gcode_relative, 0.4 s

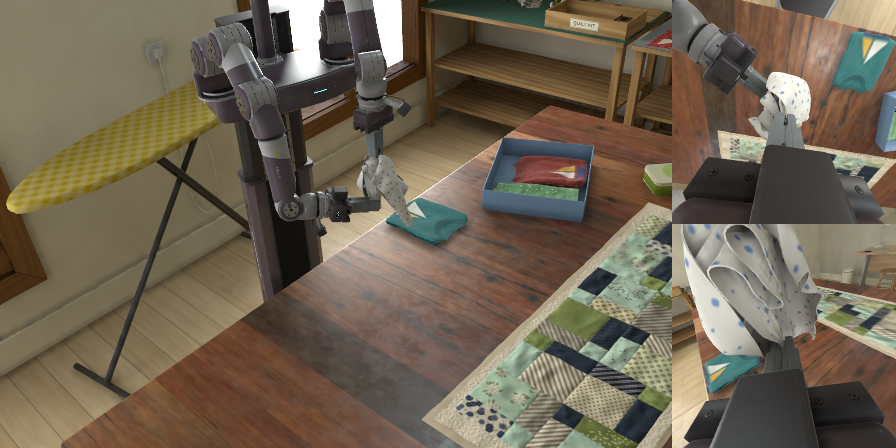R 492 44 278, 24 95 -19, 97 -24 2, 4. L 469 67 415, 0 -1 -100, -33 94 -1, 3. Base. Camera 1784 -618 1214, -76 32 -56, 44 89 -9

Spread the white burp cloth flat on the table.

T1 G91 G1 X-1.2 Y-10.5 Z9.3 A-10.3 B-1.3 C-9.2 S0.0
T2 G91 G1 X1.8 Y10.9 Z-11.5 A0.0 B0.2 C5.2 S5.5
